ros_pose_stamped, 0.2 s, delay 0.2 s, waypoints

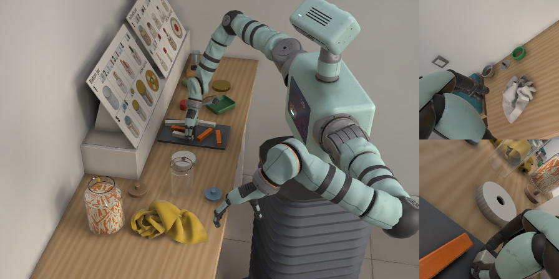R 336 -413 24, -1 0 -100, 52 86 0, 6, tips 13 26 105, 13 53 105, 5 37 61. L 355 433 434, 0 0 -100, -100 0 0, 81, tips 13 10 103, 18 -89 104, 3 -90 105. Base. Camera 600 1329 1383, -15 -78 -61, -98 18 2
right_pose: {position: {x: 0.3355, y: -0.4133, z: 0.0244}, orientation: {x: -0.267, y: -0.964, z: 0.000, w: 0.003}}
right_gripper: {position: 0.0063}
right_thumb: {thumb_x: 0.0130, thumb_y: 0.0262, thumb_z: 0.1047}
right_index: {index_x: 0.0128, index_y: 0.0530, index_z: 0.1050}
right_middle: {middle_x: 0.0049, middle_y: 0.0372, middle_z: 0.0611}
left_pose: {position: {x: 0.3554, y: 0.4330, z: 0.4338}, orientation: {x: -0.707, y: 0.707, z: -0.001, w: 0.001}}
left_gripper: {position: 0.0806}
left_thumb: {thumb_x: 0.0127, thumb_y: 0.0103, thumb_z: 0.1033}
left_index: {index_x: 0.0178, index_y: -0.0890, index_z: 0.1043}
left_middle: {middle_x: 0.0035, middle_y: -0.0895, middle_z: 0.1053}
base: {forward: 0.0000, left: 0.0000, turn_left: 0.000}

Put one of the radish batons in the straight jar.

right_pose: {position: {x: 0.3359, y: -0.4137, z: 0.0260}, orientation: {x: -0.268, y: -0.964, z: -0.002, w: 0.009}}
right_gripper: {position: 0.0028}
right_thumb: {thumb_x: 0.0130, thumb_y: 0.0287, thumb_z: 0.1041}
right_index: {index_x: 0.0129, index_y: 0.0514, index_z: 0.1045}
right_middle: {middle_x: 0.0048, middle_y: 0.0370, middle_z: 0.0603}
left_pose: {position: {x: 0.3554, y: 0.4328, z: 0.4341}, orientation: {x: -0.707, y: 0.707, z: 0.000, w: 0.000}}
base: {forward: 0.0002, left: 0.0006, turn_left: 0.000}
